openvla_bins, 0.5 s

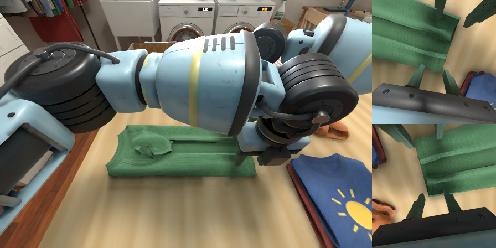R 158 -3 435, 1 74 67, -100 1 1, 46. L 151 85 354, 0 60 80, 100 -3 3, 46. Base. Camera 1173, 0 -67 -75

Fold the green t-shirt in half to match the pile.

128 128 128 128 128 128 107 133 129 132 130 132 133 106 128 128 128
